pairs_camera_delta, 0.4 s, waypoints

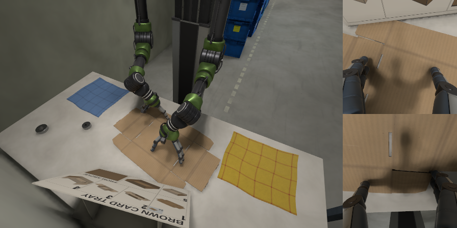R -89 -5 902, 10 54 83, -89 -33 32, 126, tips 0 -75 146, 12 74 146, -12 74 147. L -21 186 727, -10 92 38, -91 -24 34, 126, tips 0 76 145, 12 -74 146, -12 -74 147. Base. Camera 693, -2 -66 -76

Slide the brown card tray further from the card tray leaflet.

R: position x=-3 y=+12 z=+4 rotation rx=-1.7 ry=+0.7 rz=-4.7 grip=-9 thumb thumb_x=+0 thumb_y=+0 thumb_z=+1 index index_x=+0 index_y=-31 index_z=+8 middle middle_x=+0 middle_y=+0 middle_z=+1 | L: position x=+1 y=+6 z=+0 rotation rx=-0.3 ry=+0.8 rz=-0.9 grip=-9 thumb thumb_x=+0 thumb_y=-7 thumb_z=+3 index index_x=+0 index_y=+0 index_z=+0 middle middle_x=+0 middle_y=+2 middle_z=+0 | base forward=+0 left=+0 turn_left=+0.0
